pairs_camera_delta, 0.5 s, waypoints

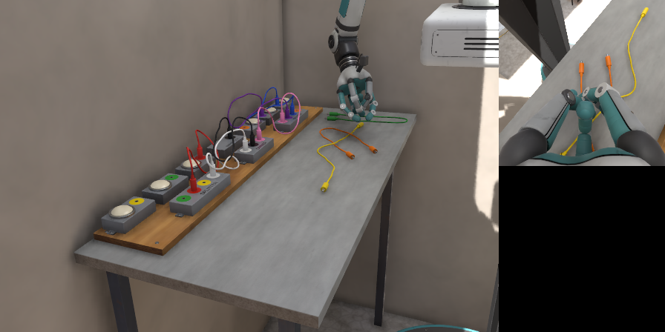R 319 -141 1323, 15 92 -36, -66 36 66, 22, tips 0 20 115, -3 4 131, 9 13 147, 15 -15 90, -15 -5 146. Base. Camera 473, -5 -92 -38

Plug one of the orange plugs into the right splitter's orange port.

position x=+13 y=+77 z=-26 rotation rx=-0.3 ry=+1.2 rz=+0.0 grip=+5 thumb thumb_x=+0 thumb_y=+6 thumb_z=-8 index index_x=-13 index_y=+1 index_z=-15 middle middle_x=+0 middle_y=+0 middle_z=+0 ring ring_x=-2 ring_y=-2 ring_z=+3 little little_x=+0 little_y=+0 little_z=+0
